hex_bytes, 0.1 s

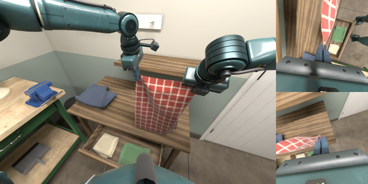R 220 250 310, 23 83 51, 92 0 -40, 2. L -4 248 400, 16 98 13, -32 17 -93, 2. Base. Head 3 40. Camera 1439, 0 64 77, 100 0 0

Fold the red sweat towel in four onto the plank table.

800800800800800800FFF800800800800800800FF7800800800800800
